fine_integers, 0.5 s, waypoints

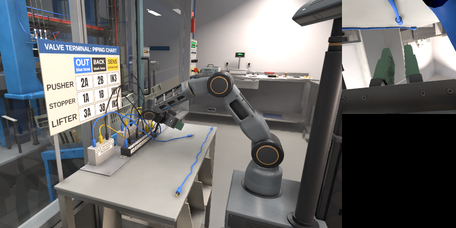R 462 -114 76, -56 -65 -52, 76 -65 0, 19. Base. Camera 139 861 408, 34 -90 -26, -93 -36 1
46175,-11439,7603,22108,10153,-12392,1914,0,0,0

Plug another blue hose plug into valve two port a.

43914,-15022,2800,21594,10657,-12230,1914,3,1,1
